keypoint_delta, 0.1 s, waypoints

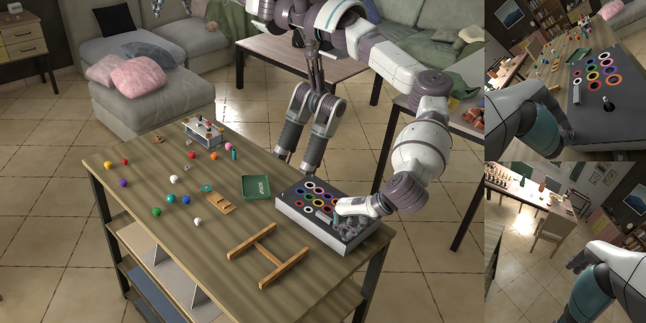R -309 550 1867, 1 100 0, -97 1 -25, 119, tips 21 -14 152, 30 130 154, 6 130 155. L 310 881 834, -1 100 1, 90 2 -44, 0, tips 24 -48 151, 26 -69 153, 9 -55 79. Base. Camera 1862, 0 60 80, 100 0 0

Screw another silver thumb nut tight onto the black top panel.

R500500499499501503500500499i500500500 L498500500504500500504500500t502475489i504528486m500500500 B500500500
